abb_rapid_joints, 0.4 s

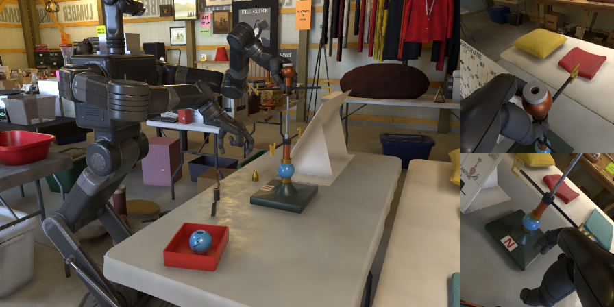R joints 87 30 -94 116 -133 70 -98, 452 -9 181, 0 13 -99, 97 24 3, 68, tips 14 5 124, 24 88 125, 6 89 125, -10 41 66, -21 39 59. L joints 82 13 -51 88 26 -109 104, 608 65 390, 42 -33 -85, -63 -77 -1, 20, tips 15 -28 124, 24 -63 125, 7 -65 126, -10 -43 56, -22 -42 51. Torso joints 315. Base. Camera 869 -1121 510, -35 90 -27, 93 36 -1
T_ROB_R: MoveAbsJ [87.3,30.4,-93.7,115.7,-132.6,70.2,-98.0], vmax, fine, tool0;
T_ROB_R: g_MoveTo 68.4;
T_ROB_R: Set_thumb [14.5,5.2,123.8];
T_ROB_R: Set_index [23.9,88.5,125.2];
T_ROB_R: Set_middle [6.3,88.8,125.4];
T_ROB_R: Set_ring [-10.2,40.6,65.8];
T_ROB_R: Set_little [-21.2,39.2,59.4];
T_ROB_L: MoveAbsJ [81.8,12.7,-50.9,88.4,25.8,-109.2,104.5], vmax, fine, tool0;
T_ROB_L: g_MoveTo 20.5;
T_ROB_L: Set_thumb [14.8,-28.2,124.2];
T_ROB_L: Set_index [23.5,-62.9,125.0];
T_ROB_L: Set_middle [7.0,-64.5,125.6];
T_ROB_L: Set_ring [-10.3,-43.2,55.8];
T_ROB_L: Set_little [-22.2,-42.3,50.8];
Set_torso [314.9];
Set_base [0.0,0.0,0.0];

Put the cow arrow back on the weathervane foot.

T_ROB_R: MoveAbsJ [82.9,31.4,-101.1,124.8,-142.4,73.2,-98.0], vmax, fine, tool0;
T_ROB_R: g_MoveTo 68.7;
T_ROB_R: Set_thumb [14.6,5.4,124.3];
T_ROB_R: Set_index [23.8,88.6,125.2];
T_ROB_R: Set_middle [6.5,88.6,124.6];
T_ROB_R: Set_ring [-10.3,40.9,65.1];
T_ROB_R: Set_little [-21.5,39.3,58.8];
T_ROB_L: MoveAbsJ [81.6,12.8,-51.0,88.4,26.2,-109.1,104.6], vmax, fine, tool0;
T_ROB_L: g_MoveTo 5.3;
T_ROB_L: Set_thumb [17.4,-49.3,117.2];
T_ROB_L: Set_index [21.8,-52.2,121.3];
T_ROB_L: Set_middle [5.9,-53.8,120.9];
T_ROB_L: Set_ring [-10.7,-42.7,55.6];
T_ROB_L: Set_little [-21.6,-41.9,51.1];
Set_base [-0.1,-0.1,0.0];
